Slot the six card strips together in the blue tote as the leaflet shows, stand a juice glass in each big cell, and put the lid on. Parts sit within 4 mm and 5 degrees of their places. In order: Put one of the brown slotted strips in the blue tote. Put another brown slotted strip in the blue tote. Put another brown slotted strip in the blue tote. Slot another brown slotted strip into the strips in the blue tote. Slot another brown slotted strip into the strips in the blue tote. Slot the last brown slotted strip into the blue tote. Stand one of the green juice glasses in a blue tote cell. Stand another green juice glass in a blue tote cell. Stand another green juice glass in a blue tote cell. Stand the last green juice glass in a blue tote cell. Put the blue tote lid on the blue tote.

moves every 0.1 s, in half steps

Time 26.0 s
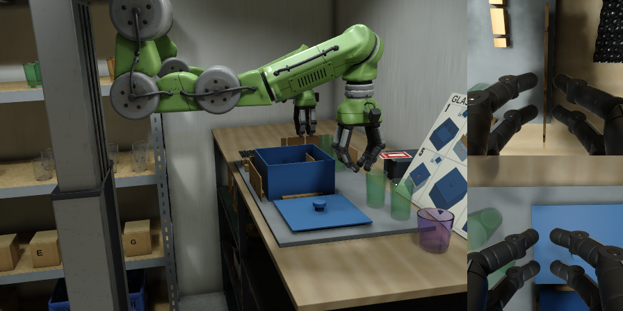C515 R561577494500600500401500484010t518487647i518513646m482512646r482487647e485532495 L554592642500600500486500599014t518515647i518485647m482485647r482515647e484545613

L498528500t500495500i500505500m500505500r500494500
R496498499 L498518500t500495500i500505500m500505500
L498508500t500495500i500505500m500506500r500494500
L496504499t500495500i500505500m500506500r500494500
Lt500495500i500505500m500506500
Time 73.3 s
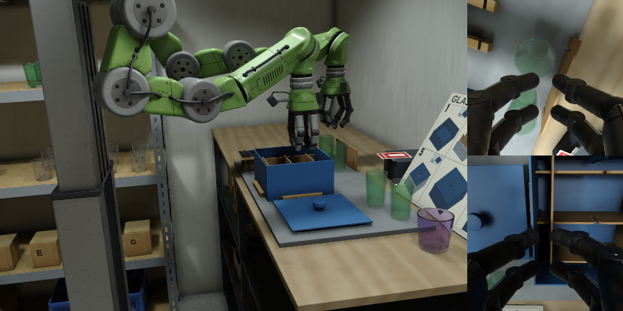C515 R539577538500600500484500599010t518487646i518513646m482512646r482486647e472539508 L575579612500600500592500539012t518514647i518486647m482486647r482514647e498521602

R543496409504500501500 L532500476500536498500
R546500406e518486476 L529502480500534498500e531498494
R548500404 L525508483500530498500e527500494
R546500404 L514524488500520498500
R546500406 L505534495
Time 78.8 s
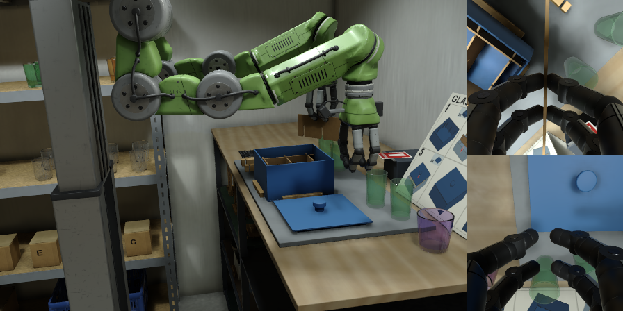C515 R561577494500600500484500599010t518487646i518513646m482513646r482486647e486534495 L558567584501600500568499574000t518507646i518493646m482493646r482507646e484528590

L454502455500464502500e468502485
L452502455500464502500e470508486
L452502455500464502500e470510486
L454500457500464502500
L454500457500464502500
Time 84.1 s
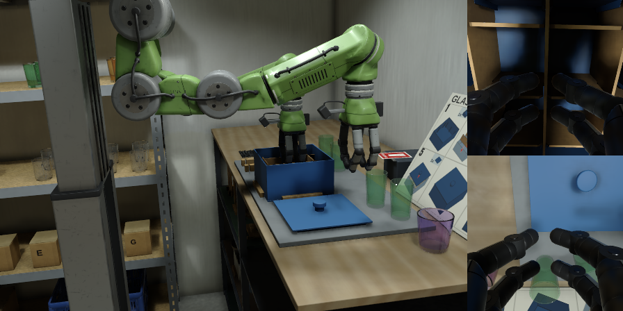C515 R561577494500600500484500599010t518487646i518513646m482513646r482486647e486534495 L533593558500600500487500599012t518514646i518486646m482486646r482514646e462548584

L496460499
L500444502t500504500i500497500m500496500r500503500
L512434514500502500500t500509500i500491500m500491500r500509500
L530436531500506500500t500514500i500486500m500486500r500514500
L551460550500510500500t500517500i500483500m500483500r500517500
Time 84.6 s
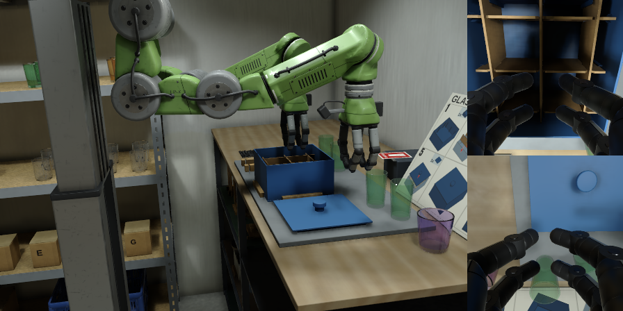C515 R561577494500600500484500599010t518487646i518513646m482513646r482486647e486534495 L536579561500600500489500599029t518523646i518478646m482478646r482522646e466539584

L566490562500512500500
L575504569500514500500
L575506571500514498500
L573506571500514498500
L571506569500514498500
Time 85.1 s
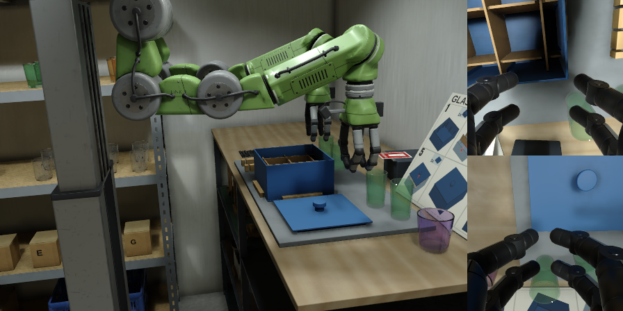C515 R561577494500600500484500599010t518487646i518513646m482513646r482486647e486534495 L556579579499600500501500600053t518535646i518466646m482465646r482534646e481534588

L571506567501514496500
L566506562501514496500
L551504550500510498500
L535502535500506498500e532480515
L518502519
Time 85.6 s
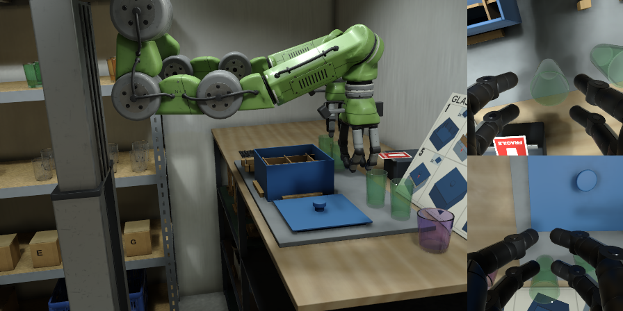C515 R561577494500600500484500599010t518487646i518513646m482513646r482486647e486534495 L572580593499600499511501599053t518535646i518466646m482465646r482534646e495529593

L503500507501502496500
hold
hold
hold
hold
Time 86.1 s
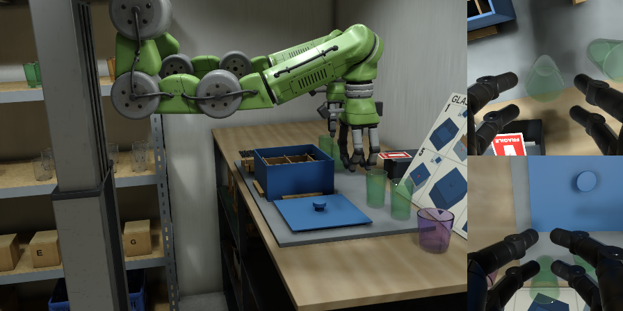C515 R561577494500600500484500599010t518487646i518513646m482513646r482486647e486534495 L572580594500600500512500599053t518535646i518466646m482465646r482534646e495529594

L500500500
hold
hold
L496498499
hold
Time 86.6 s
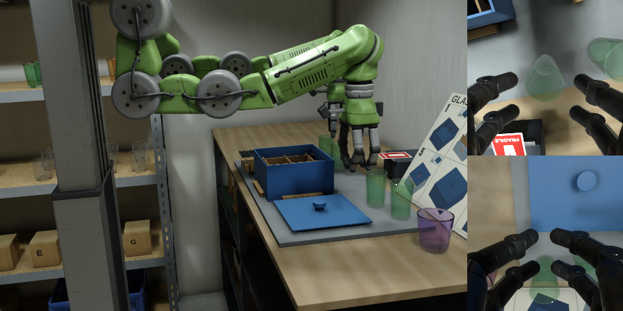C515 R561577494500600500484500599010t518487646i518513646m482513646r482486647e486534495 L573580593500600500512500599053t518535646i518466646m482465646r482534646e496529594

hold
L500516498
L502530498
L500536500502500500500
L500532500t500498500i500502500m500502500r500497500
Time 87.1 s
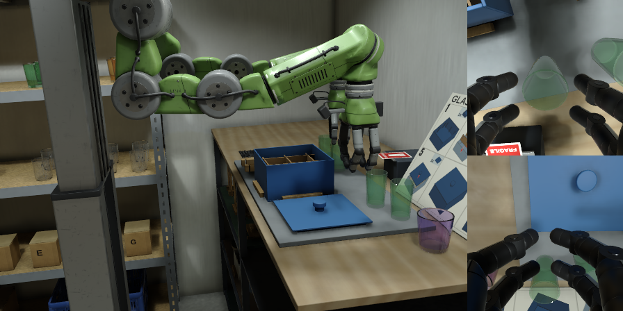C515 R561577494500600500484500599010t518487646i518513646m482513646r482486647e486534495 L573586593500600500512500599053t518535646i518466646m482465646r482534646e496531593

L498526500t500496500i500505500m500505500r500495500
L496516501
L496510501t500496500i500505500m500505500r500495500
Lt500496500i500505500m500505500r500495500
Lt500496500i500505500m500505500r500495500
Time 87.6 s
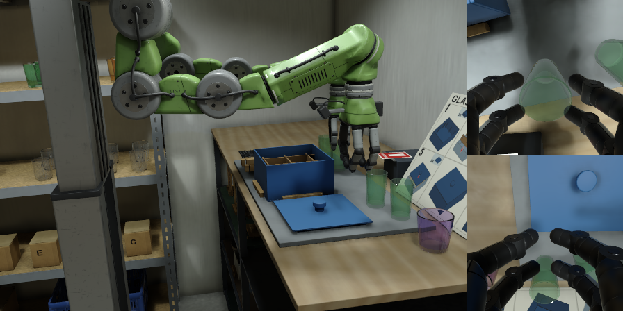C515 R561577494500600500484500599010t518487646i518513646m482513646r482486647e486534495 L573591593500600501512499599042t518530646i518472646m482471646r482528647e496533593

Lt500496500i500504500m500505500r500495500
Lt500496500i500504500m500505500r500499500
Lt500499500i500499500m500499500r500501500
Lt500495499i500509498m500508498r500490498
Lt500489497i500517495m500517495r500480494
Lr500481494
Lm500516495
Li500516495
L496496501t500490497i500517495m500516495
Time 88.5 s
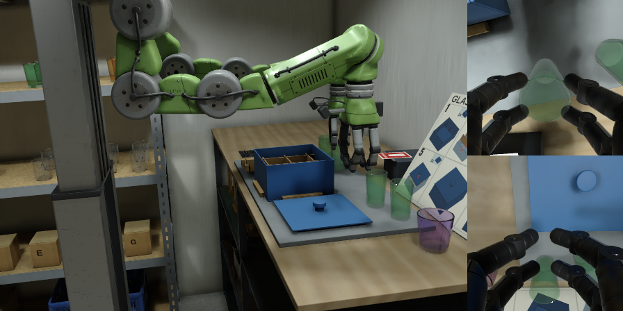C515 R561577494500600500484500599010t518487646i518513646m482513646r482486647e486534495 L573591593500600501512499599034t519525646i518475646m482475646r482525646e496533593

Li500517494m500517494r500482494
Li500518494
Lt500489497m500518494r500481494
Li500518494
L498486500t499488496i500519494m500518494r500480493
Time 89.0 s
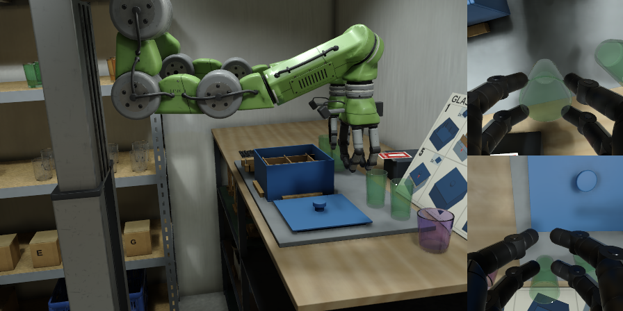C515 R561577494500600500484500599010t518487646i518513646m482513646r482486647e486534495 L573590593500600501512499599034t519525646i518475646m482476646r482525647e496533593

L498464500r500479493
L494436497i500520493m500519494
L487412494498498500500t500487496i500521493m500521493r500478492
L474404484498494500500t500486495i500523492m500522492r500476491
L456410469500490500500
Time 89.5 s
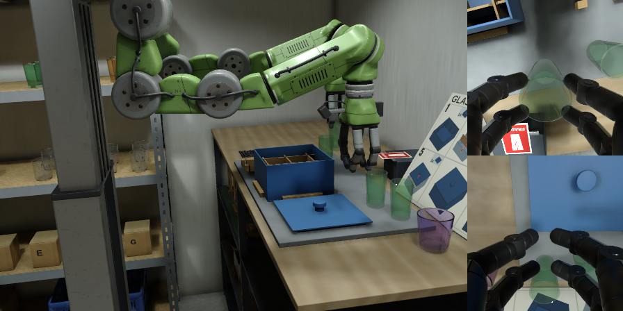C515 R561577494500600500484500599010t518487646i518513646m482513646r482486647e486534495 L571573592501600500510500599033t519525646i518476646m482476646r482525646e494526593

L438428455500488502500
L425452443500484502500
L418476436500482502500
Re504502501 L413492433499482504500e434496478
L414502435499482504500e438506481
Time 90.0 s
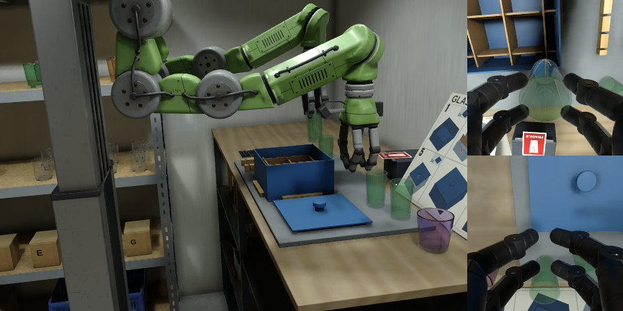C515 R561577494500600500484500599010t518487646i518513646m482513646r482486647e486534495 L549562575501600500494500600033t519525646i518476646m482476646r482525646e478524587

L418510440499482504500e442522484
L436524452500486502500
L467534475
L489534494
hold
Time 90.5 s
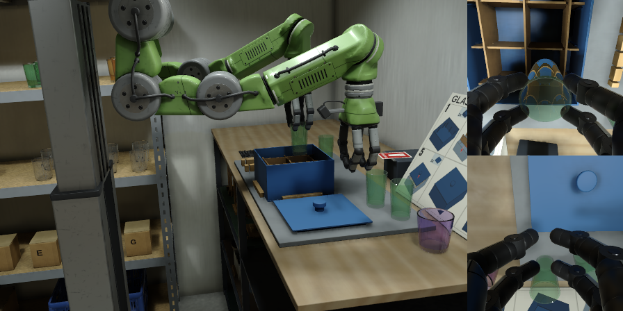C515 R561577494500600500484500599010t518487646i518513646m482513646r482486647e487535495 L539569567501600500486500599033t519525646i518476646m482476646r482525646e468532585

L498504502
L496498499500500502500
hold
hold
hold
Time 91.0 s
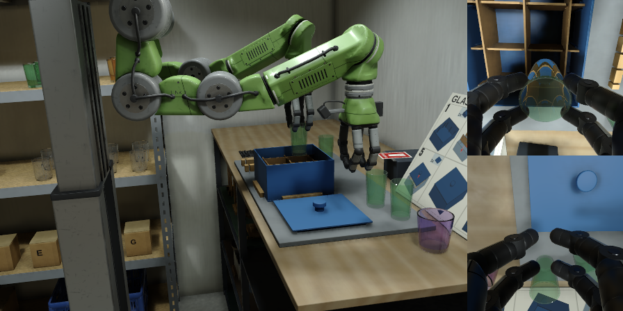C515 R561577494500600500484500599010t518487646i518513646m482513646r482486647e486535495 L539569567500600500486500599033t519525646i518476646m482476646r482525646e468532585

L498514502500500498500
L499532504501500496500
L498544502
L496546501
L496546501e492526501
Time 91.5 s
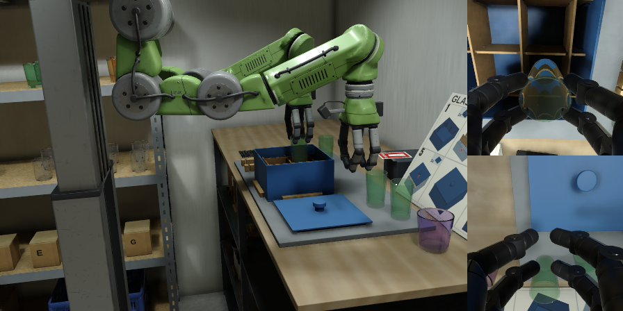C515 R561577494500600500484500599010t518487646i518513646m482513646r482486647e486535495 L539579567501600500486500599033t519525646i518476646m482476646r482525646e467539585

L498544502
L498540500
L498532500
L498524502
L498516502
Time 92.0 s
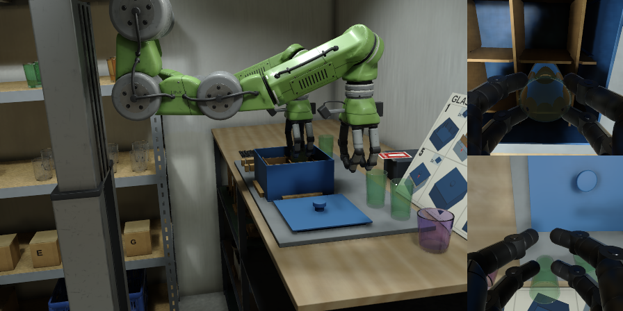C515 R561577494500600500484500599010t518487646i518513646m482513646r482486647e486535495 L539588567501600500486500599033t519525646i518476646m482476646r482525646e466545586

L498508502
L496504499
hold
hold
L498498502
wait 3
L498500500t500493498i500512497m500511497r500488497
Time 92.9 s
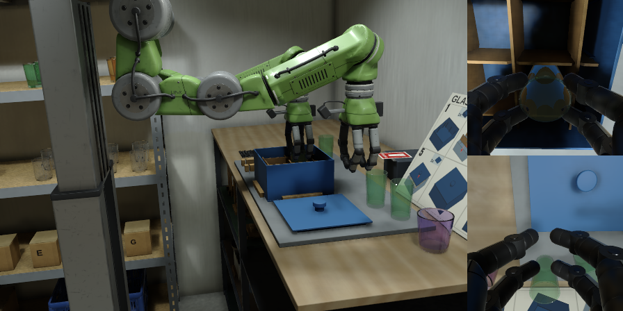C515 R561577494500600500484500599010t518487646i518513646m482513646r482486647e486535495 L539589567501600500486500599033t519525646i518476646m482476646r482525646e465546586

Lt500499500i500501500m500501500r500499500
L498500502t500501500i500499500m500499500r500501500
L498500502t500501500i500499500m500499500r500501500
Lt500502500i500498500m500498500r500502500
Lt500503500i500498500m500498500r500502500
L498496502t500504500i500496500m500496500r500504500
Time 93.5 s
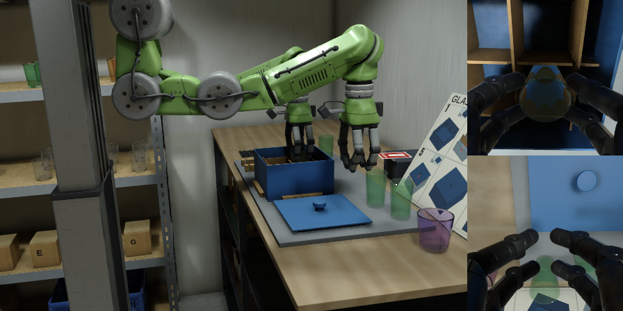C515 R561577494500600500484500599010t518487646i518513646m482513646r482486647e486535495 L539590567501600500486500599040t519528646i518472647m482473646r482528647e466546586

L498492502t500502500i500497500m500497500r500503500
L498484502
L496476499i500499500m500499500
L498462502t499501500i500499500m500499500
L501452508500502502500t499503500i500497500m500497500r500503500
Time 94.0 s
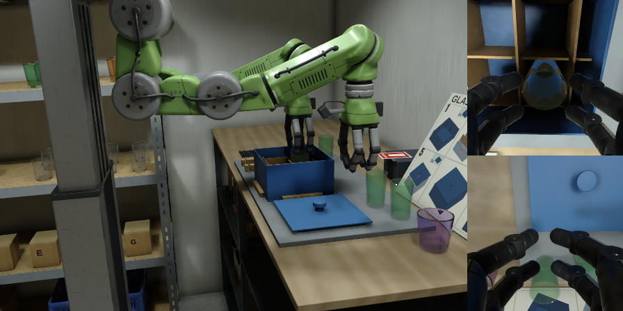C515 R561577494500600500484500599010t518487646i518513646m482513646r482486647e486535495 L539584567502600500486500599045t519530646i518469647m482470646r482531647e466543586

L514454530500512502500t500504500i500496500m500496500r500504500
L527464552500522502500
L537482568500530502500
L540498576500534500500
L539504578500534500500
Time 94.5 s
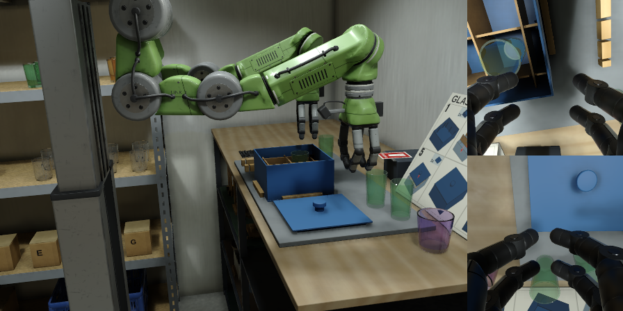C515 R561577494500600500484500599010t518487646i518513646m482513646r482486647e487535495 L548578583500600500511501599052t519534646i518466647m482466646r482534647e473536589

L539504578500534498500
L540504576500534498500
L538504576502532498500
L538504576502532498500
L540504574500534498500
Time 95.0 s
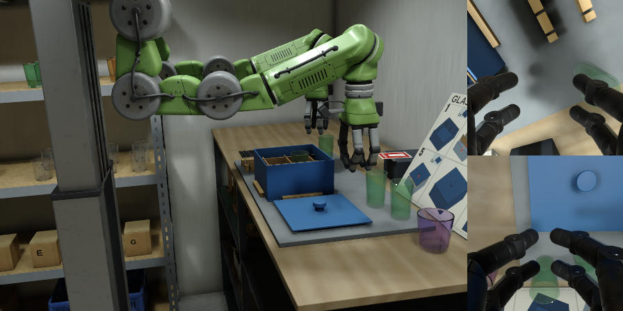C515 R561577494500600500484500599010t518487646i518513646m482513646r482486647e486535495 L559579604499600500541501591052t519534646i518466647m482466646r482534647e483532597

L538504572500532498500
L535504568500530498500
L527502554501524496500
L517500537503516496500
L508500517502508498500
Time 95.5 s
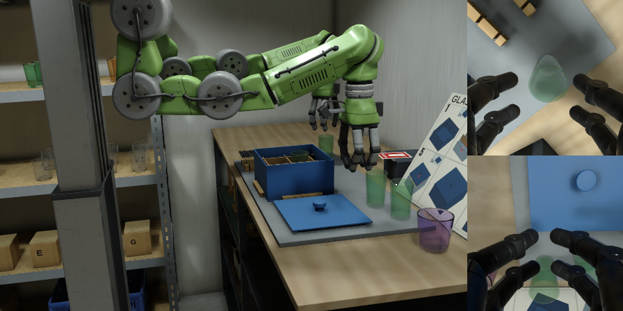C515 R561577495500600500484500599010t518487646i518513646m482513646r482486647e486535495 L567580618500600500560500580052t519534646i518466647m482466646r482534647e491527604

hold
hold
hold
hold
L500514500
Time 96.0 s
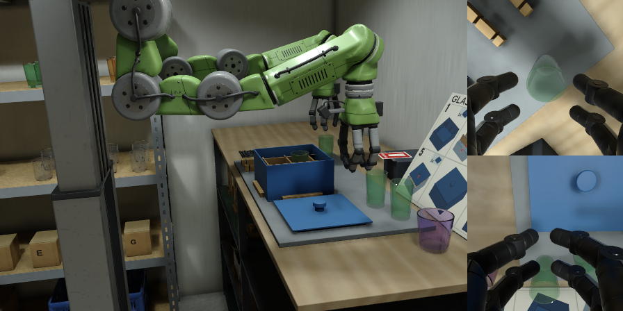C515 R561577494500600500484500599010t518487646i518513646m482513646r482486647e486535495 L568580618500600500560500580052t519534646i518466647m482466646r482534647e492527604

L502530498e506506501
L502536498
L500532498t500498500i500503500m500503500r500497500
L498526500t500496500i500505500m500505500r500495500
L496518499t500496500r500495500
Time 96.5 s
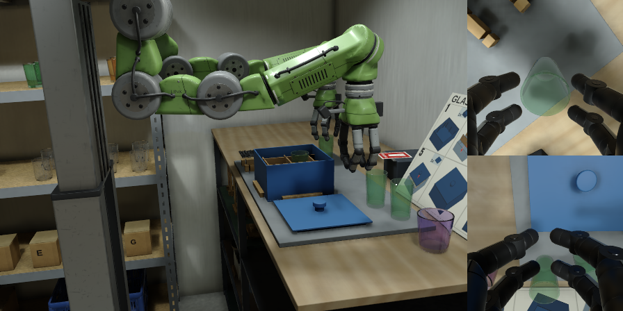C515 R561577495500600500484500599010t518487646i518513646m482513646r482486647e486535495 L569589618500600500560500580047t519532646i518469647m482469647r482532647e492530604

L496510501t500496500i500505500m500505500r500495500
L496504499t500496500i500505500m500505500r500495500
Lt500496500i500505500m500505500r500495500
L498500500t500496500i500505500m500505500r500495500
Lt500496500i500505500m500505500r500499500
Lt500498500i500505499m500505499r500495499
Lt500492498i500514496m500513496r500486496
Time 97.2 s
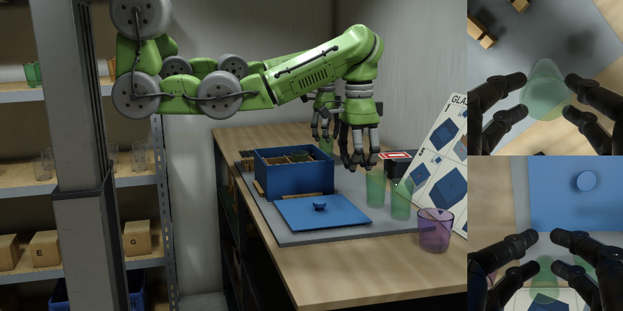C515 R561577494500600500484500599010t518487646i518513646m482513646r482486647e486535495 L568590618500600500560500580035t519526647i518475647m482476647r482526647e492531604

Lt500486495i500522492m500521492r500477492
L498496500t500484494i500523491m500523491r500476491
L496476499
L496452497t499486495m500521492
L495430493500502500500
L490414482500506500500
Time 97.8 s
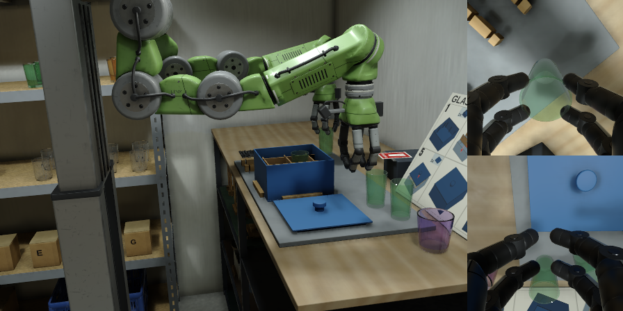C515 R561577495500600500484500599010t518487646i518513646m482513646r482486647e486535495 L568582617500600500560500580032t519524646i518477646m482477646r482524646e492527604

L483410465500512500500
L475418446500518500500
L470438427500524502500
L466458414500528502500
L461476407500532502500
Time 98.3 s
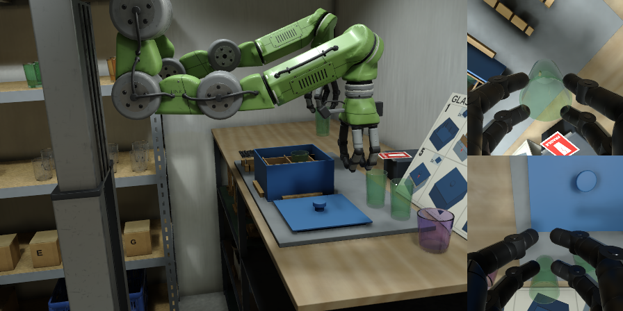C515 R561577495500600500484500599010t518487646i518513646m482513646r482486647e486535495 L563564605501600500572499570032t519524646i518477646m482477646r482524646e486519597

L459486405500532502500
Re504498501 L459494403500532502500e475512464
Re502496500 L459498405500534502500e479518465
L459500405500534502500
L461498404498532502500
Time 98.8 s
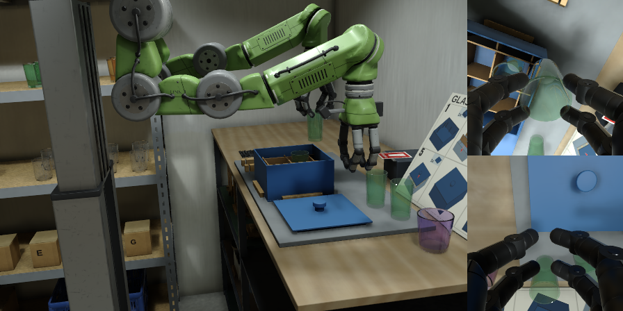C515 R561577494500600500484500599010t518487646i518513646m482513646r482486647e486534495 L552562577501600501590499543032t519524646i518477646m482477646r482524646e478522587

L459500403498532502500
L459502407500532500500
L462508414500530500500
L468516427498526502500
L480528455498516502500
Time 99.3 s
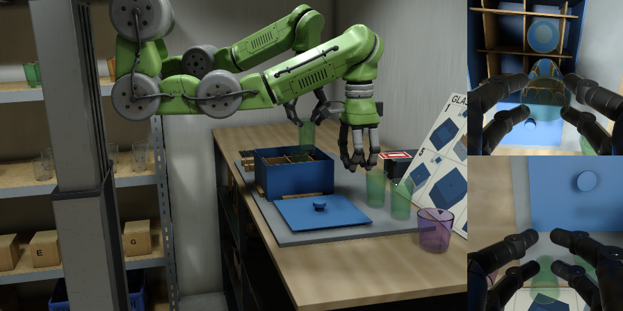C515 R561577494500600500484500599010t518487646i518513646m482513646r482486647e486534495 L543563555500600501598499518032t519524646i518477646m482477646r482524646e472523579

L490536484
L496524501
hold
hold
hold
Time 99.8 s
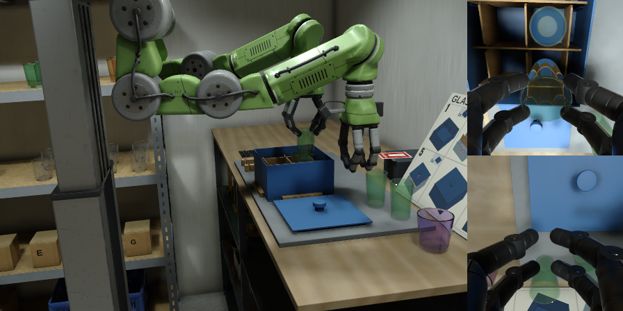C515 R561577494500600500484500599010t518487646i518513646m482513646r482486647e486534495 L541569551500600500599500514032t519524646i518477646m482477646r482524646e472527579

L498514502501500496500
L498530502499500494500
L498542502
L498546502500500498500
L498546502
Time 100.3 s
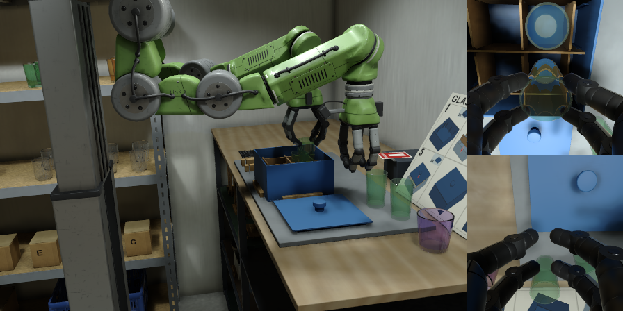C515 R561577494500600500484500599010t518487646i518513646m482513646r482486647e486534495 L541576551502600500599498514032t519524646i518477646m482477646r482524646e470533579

L498544502
L498538502
L498532500
L498524502
L498516502
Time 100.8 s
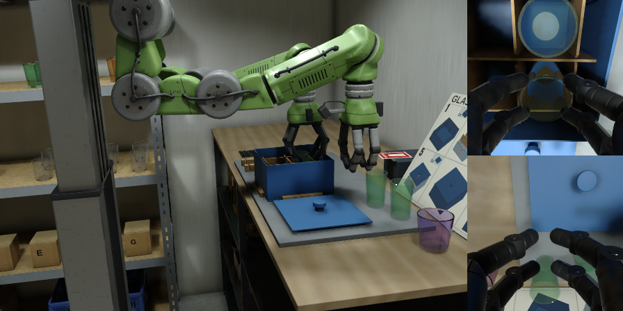C515 R561577494500600500484500599010t518487646i518513646m482513646r482486647e486534495 L541588551502600500599498514032t519524646i518477646m482477646r482524646e469539580

L496510501
L498504502
L498502502
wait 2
Lt500489496i500517494m500516495r500483494
L498500502t500496499i500506499m500506499r500494499
Lt500501500i500499500m500499500r500501500
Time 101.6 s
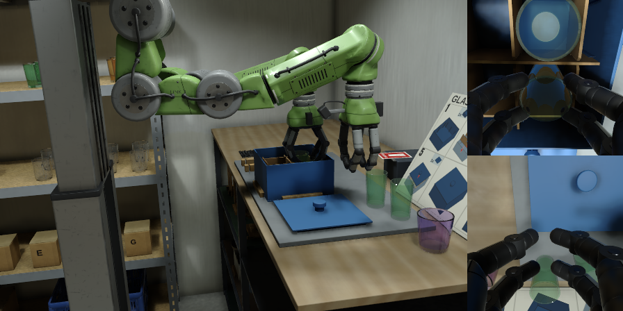C515 R561577494500600500484500599010t518487646i518513646m482513646r482486647e486534495 L541589551503600500599497514033t519525646i518476646m482477646r482525646e469540580

Lt500501500i500499500m500499500r500501500
Lt500501500i500498500m500498500r500501500
Lt500502500i500498500m500498500r500502500
L496498499t500504500i500495500m500495500r500504500
L496492499t499506500i500494500m500494500r500505500
L498484502t499504500i500496500
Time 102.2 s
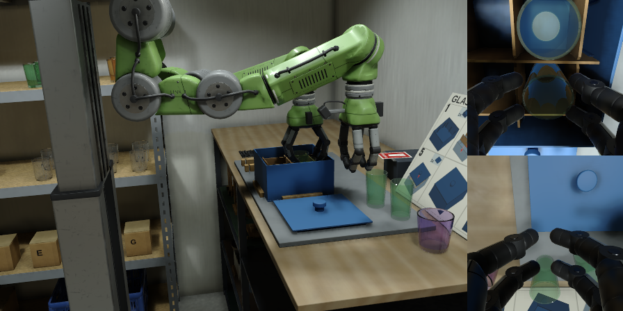C515 R561577494500600500484500599010t518487646i518513646m482513646r482486647e486534495 L541588551503600500599497514046t519531646i518470646m482470646r482531647e469540580

L498476502m500498500r500502500
L497462504t500499500
R499498504500502500500t500497500i500504500m500504500r500497500 L499450510500500502500
R511500520500508500500t500491500i500510500m500509500r500491500 L499450536499500504500
R525504538500512500500t500486500i500515500m500514500r500486500 L499460566501500504500
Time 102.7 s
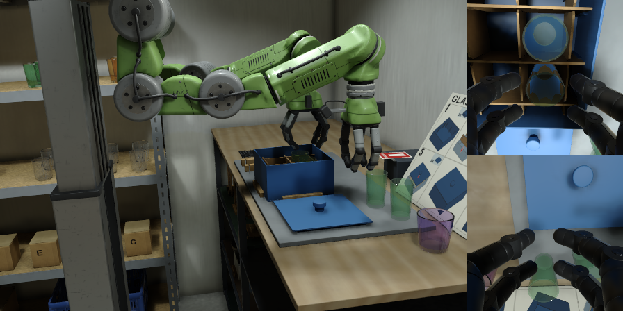C515 R562577496500600500487500599017t518483646i518516646m482516646r482484647e488534496 L541579554502600500599498514046t519531646i518469646m482469646r482532647e470534581

R538506558500518500500t500483500i500518500m500517500r500483500e521500509 L497480591e496496530
R547508569500524500500t500487500m500514500r500486500e520494513 L498494601500500502500e493510533
R550508574500524500500 L499500603
R549504570500522500500 L500500601
R537504554500518498500 L496502600
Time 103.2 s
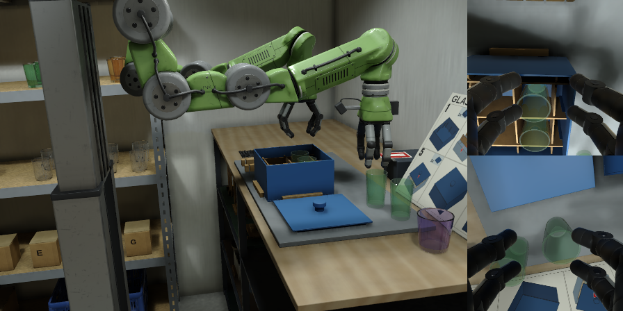C515 R576580514499600499508501600052t518465646i518534646m482534646r482466647e500532503 L542577582500600499599500514046t519531646i518469646m482469646r482532647e467534589

R523504536501514496500 L496500598
R510500518 L496500598
R501496506502502498500 L496498598
R498498500 L498498599
L498500599
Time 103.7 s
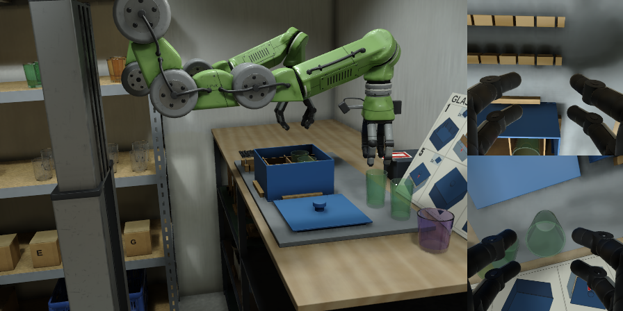C515 R579580518500600500512500599052t518465646i518534646m482534646r482466647e504532505 L542577606500600499599500514046t519531646i518469646m482469646r482532647e467533597

L499502595
L498500587
L498498568
L497498548
L497498524
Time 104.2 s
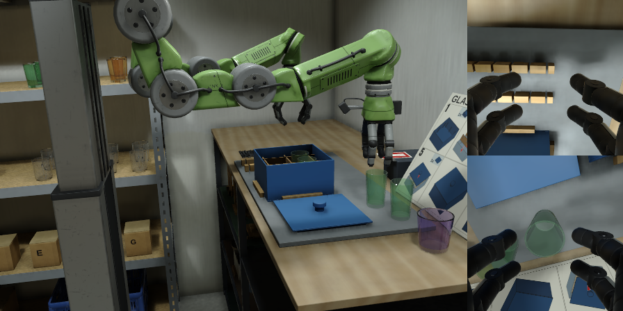C515 R579580518500600500512500599052t518465646i518534646m482534646r482466647e503532505 L542577627500600499599500514046t519531646i518469646m482469646r482532647e470532604

hold
hold
L498498498
hold
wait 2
L498500498
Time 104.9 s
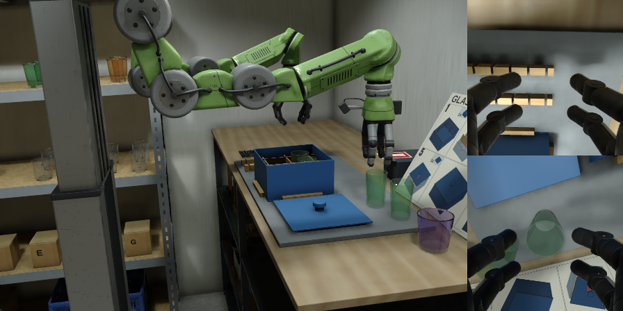C515 R579580518500600500512500599052t518465646i518534646m482534646r482466647e503532505 L542577628500600500599500514046t519531646i518469646m482469646r482532647e470532605

hold
hold
hold
R498512500
R498526500
R498534500
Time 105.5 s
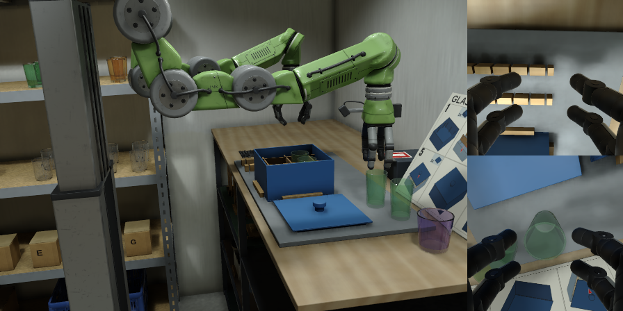C515 R579583518500600500512500599052t518465646i518534646m482534646r482466647e503534505 L542577628500600500599500514046t519531646i518469646m482469646r482532647e470532605

R498532500t500503500i500498500m500498500r500503500
R496524499500500500500t500505500i500495500m500495500r500505500
R496518497r500505500
R496510497t500505500i500495500m500496500r500505500
R498504500t500505500i500496500m500496500r500505500
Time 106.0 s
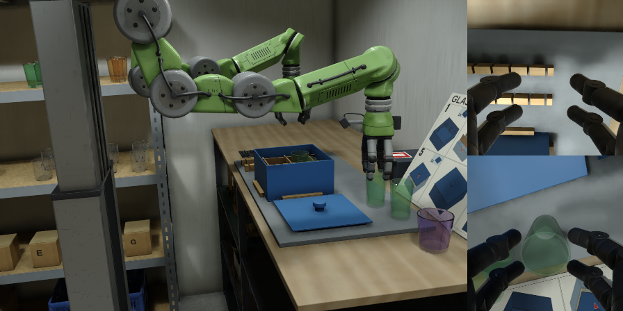C515 R579590518500600500512500599043t518470647i518529646m482530646r482470647e503537505 L542577628500600500599500514046t519531646i518469646m482469646r482532647e470532605

Rt500505500i500496500m500496500r500505500
Rt500505500i500496500m500496500r500505500
Rt500505500i500496500m500501500r500500499
Rt500499500i500496500
Rt500505498i500492498m500491498r500510497
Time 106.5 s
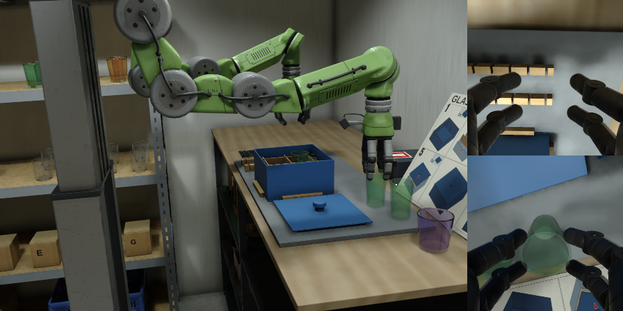C515 R579590518500600500512500599034t519475647i518525647m482529646r482472646e503537505 L542577628500600500599500514046t519531646i518469646m482469646r482532647e470532605

Rt500510497i500485496m500483496r500518496
R498496498t500513496i500485495m500482495r500519495
R498476498i500485495
R496452499t500510497
R489426505i500485495
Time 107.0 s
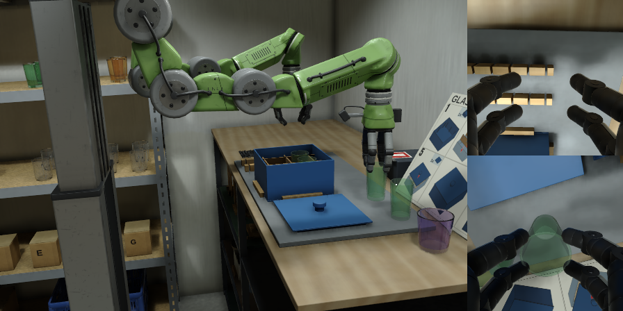C515 R579585518500600500512500599030t519477646i518524646m482527646r482475646e503535505 L542577628500600500599500514046t519531646i518469646m482469646r482532647e470532605

R480412513500498500500t500511497i500484495m500483495r500518495e501466508
R466412527500494500500t499512496i500481494m500480494r500520494
R450422541500494500500t499514495i500479492m500478493r500523492
R434442553500492502500i500478492m500477493e457456518 Le508518503
R425460560500490502500r500523492e451466517
